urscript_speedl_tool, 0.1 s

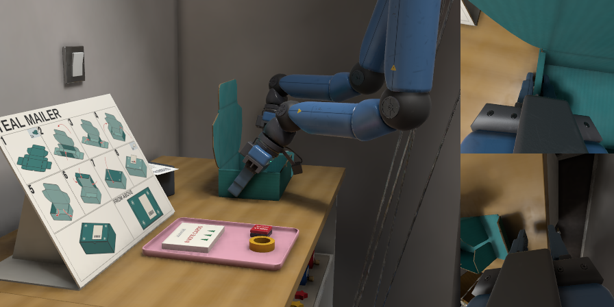R 107 371 1801, -24 92 -31, 18 36 92, 42. L 16 378 1400, -58 81 3, 24 13 96, 18. Camera 401, 0 20 98, 100 0 0

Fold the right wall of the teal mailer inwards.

speedl(in_tool([0.025, -0.131, 0.060, -0.47, 0.03, -0.01]), a=5) # right
rq_move(141) # right
speedl(in_tool([0.000, 0.000, 0.000, 0.00, 0.00, 0.00]), a=5) # left
rq_move(220) # left
